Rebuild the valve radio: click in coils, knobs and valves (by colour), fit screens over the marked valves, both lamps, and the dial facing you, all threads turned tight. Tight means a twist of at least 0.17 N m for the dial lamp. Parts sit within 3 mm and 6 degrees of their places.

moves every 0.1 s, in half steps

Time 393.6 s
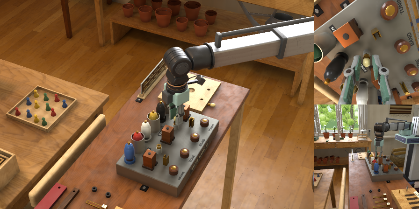C541 R516776558499600501557501418024e540720566

R500500500500474500500
R500500500500428500500
R500500500500384500500
R500500500502358499500
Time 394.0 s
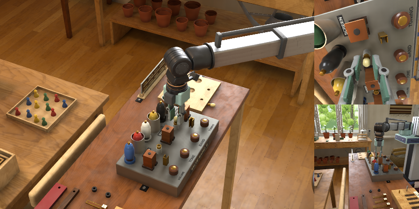C541 R516776558499600500584501446024e540720566

R500500500501348498500
R500500500501344498500
R500500500501344498500
R500500500499344498500
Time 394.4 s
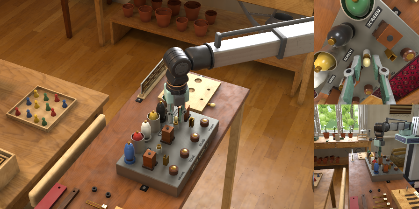C541 R516776558500600501596500529024e540720566

R500500500500344500500
R500500500500344500500
R500500500500344500500
R500500500502344499500
